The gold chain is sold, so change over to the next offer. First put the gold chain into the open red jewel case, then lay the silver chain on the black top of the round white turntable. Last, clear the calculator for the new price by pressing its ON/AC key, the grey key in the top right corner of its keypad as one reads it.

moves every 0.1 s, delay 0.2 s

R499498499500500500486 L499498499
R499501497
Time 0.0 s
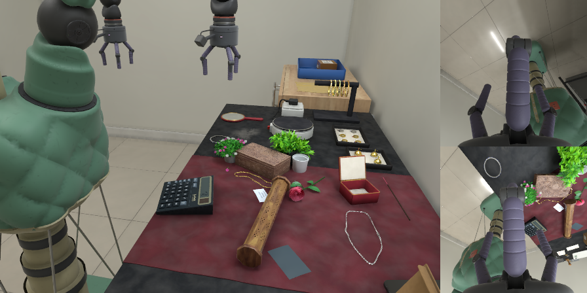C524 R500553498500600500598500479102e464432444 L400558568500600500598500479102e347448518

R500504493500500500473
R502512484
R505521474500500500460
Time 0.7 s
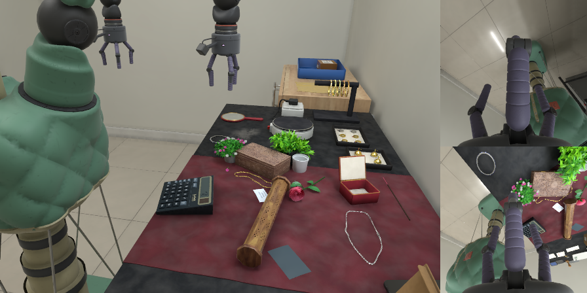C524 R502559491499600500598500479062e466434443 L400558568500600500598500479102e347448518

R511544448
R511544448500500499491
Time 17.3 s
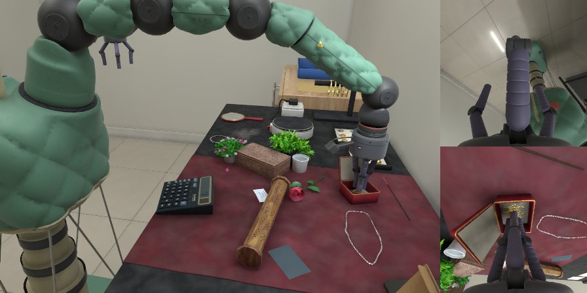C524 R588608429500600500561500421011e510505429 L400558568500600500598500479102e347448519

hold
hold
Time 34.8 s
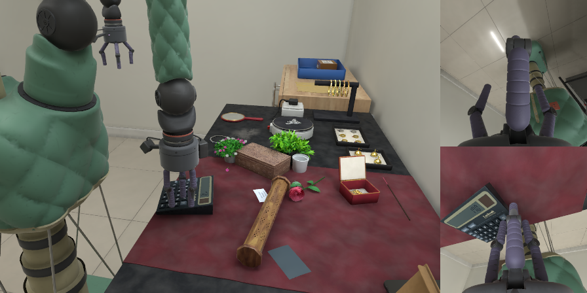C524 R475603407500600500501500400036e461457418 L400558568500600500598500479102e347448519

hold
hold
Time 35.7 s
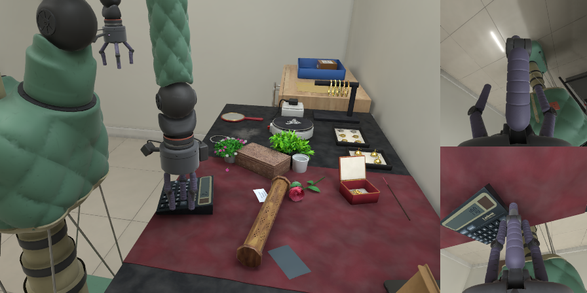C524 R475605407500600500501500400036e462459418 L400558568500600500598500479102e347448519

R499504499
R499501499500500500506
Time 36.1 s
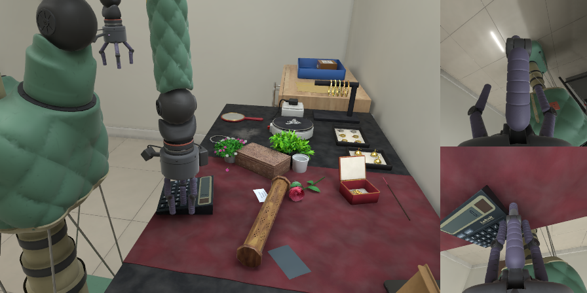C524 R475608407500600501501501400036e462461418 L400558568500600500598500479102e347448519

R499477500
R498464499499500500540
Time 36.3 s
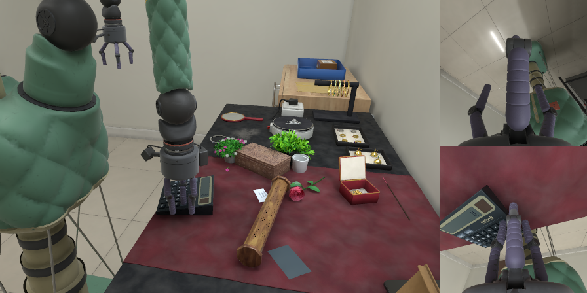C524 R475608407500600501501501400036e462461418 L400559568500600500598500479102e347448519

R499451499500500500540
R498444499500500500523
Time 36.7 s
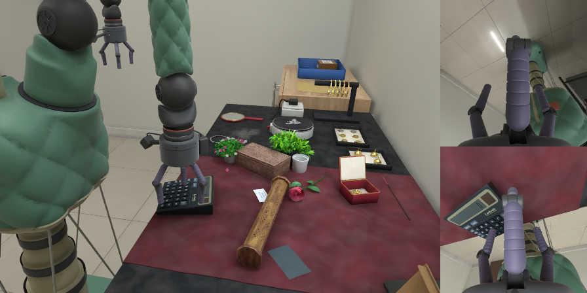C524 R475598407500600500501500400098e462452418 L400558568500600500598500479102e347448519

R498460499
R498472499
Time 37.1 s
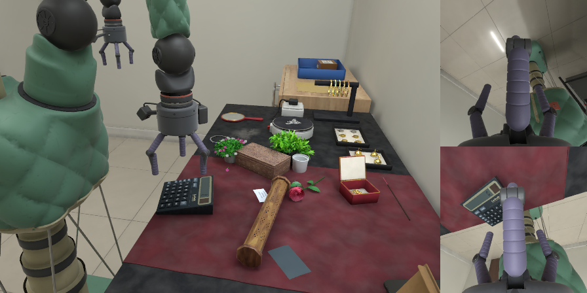C524 R475581407500600500501500400102e458436421 L400559568500600500598500479102e347448519

hold
hold
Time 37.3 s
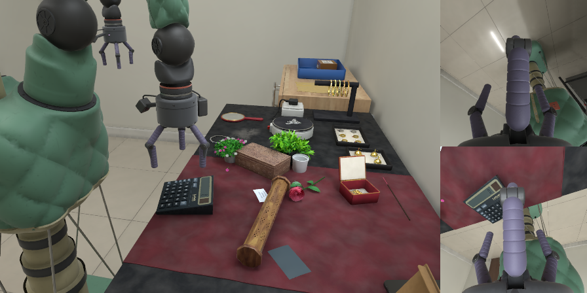C524 R475578407500600500501500400102e456433422 L400559568500600500598500479102e347448519

hold
hold
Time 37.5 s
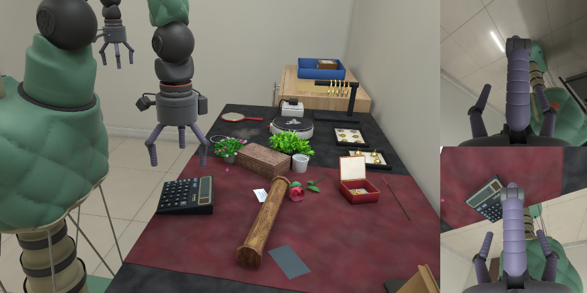C524 R475578407500600500501500400102e456433422 L400559568500600500598500479102e347448519

hold
hold
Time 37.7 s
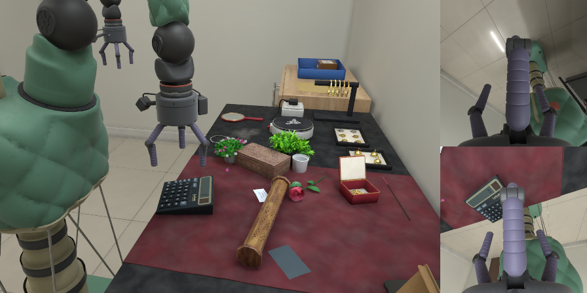C524 R475578407500600500501500400102e456433422 L400558568500600500598500479102e347448519

hold
hold
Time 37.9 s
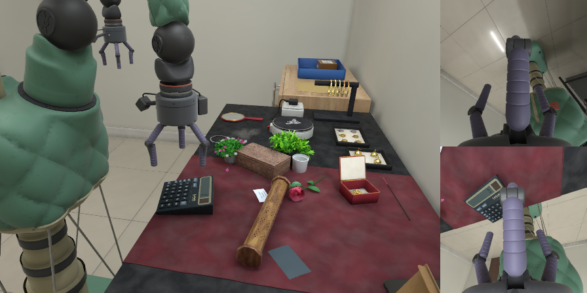C524 R475578407500600500501500400102e456433422 L400558568500600500598500479102e347448519

hold
hold
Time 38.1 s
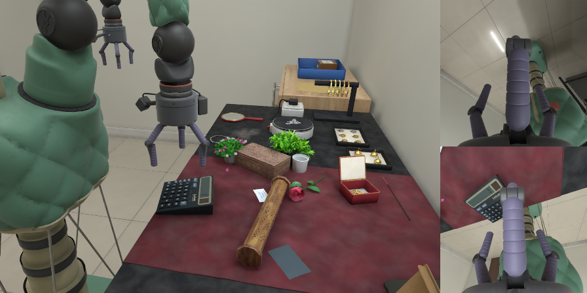C524 R475578407500600500501500400102e456433422 L400558568500600500598500479102e347448519

done
